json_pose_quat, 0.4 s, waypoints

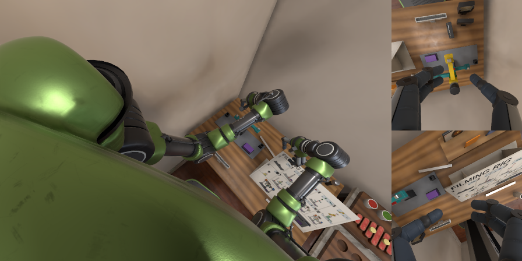R 524 -219 320, 5 -6 -100, -58 -81 2, 46, tips 0 -32 129, 12 31 131, -12 31 131. L 586 66 368, 7 9 -99, 49 87 12, 48, tips 0 33 145, 12 -32 147, -12 -32 147. Base. Camera 85 36 1029, 35 25 -90, 58 -81 0
{"right": {"position": [0.524, -0.219, 0.320], "rotation": [0.021, 0.952, -0.304, 0.034], "gripper": 0.046, "thumb": [0.000, -0.032, 0.129], "index": [0.012, 0.031, 0.131], "middle": [-0.012, 0.031, 0.131]}, "left": {"position": [0.586, 0.066, 0.368], "rotation": [0.023, 0.253, 0.966, 0.054], "gripper": 0.048, "thumb": [0.000, 0.033, 0.145], "index": [0.012, -0.032, 0.147], "middle": [-0.012, -0.032, 0.147]}, "base": [0.000, 0.000, 0.000]}

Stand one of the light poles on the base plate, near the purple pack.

{"right": {"thumb": [0.000, -0.033, 0.129], "index": [0.012, 0.031, 0.130], "middle": [-0.012, 0.030, 0.130]}, "left": {"position": [0.587, 0.066, 0.368], "gripper": 0.049, "middle": [-0.012, -0.032, 0.146]}, "base": [0.002, -0.006, -0.106]}
